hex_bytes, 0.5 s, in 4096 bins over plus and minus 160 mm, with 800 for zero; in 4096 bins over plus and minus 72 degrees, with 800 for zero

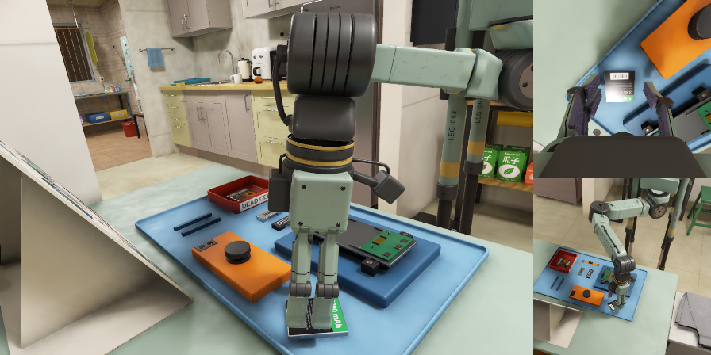R 22 244 303, -13 99 1, 1 -1 100, 70. Base. Camera 290, -3 34 94, 100 9 0

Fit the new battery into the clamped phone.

7F58028448008008006B9800800800
